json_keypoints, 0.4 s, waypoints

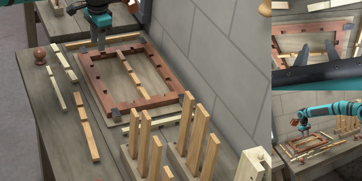R 929 55 838, 0 0 -100, 21 98 0, 43. Camera 139 -931 1662, 55 55 -63, 74 -67 5
{"arm": {"points": [928.9, 55.7, 957.9, 922.4, 24.4, 838.0, 935.9, 85.9, 837.8]}}

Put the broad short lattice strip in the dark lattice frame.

{"arm": {"points": [892.3, 113.8, 950.0, 907.0, 86.6, 829.8, 876.8, 141.9, 830.1]}}
